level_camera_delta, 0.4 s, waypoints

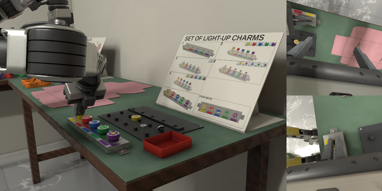R -211 228 821, -36 77 53, 83 1 55, 7. L -281 30 938, 0 100 0, -55 0 84, 110. Base. Camera 1051, -1 22 98, 100 3 0

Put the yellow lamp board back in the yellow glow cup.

R501501500500500499520 L500500500 B500500500
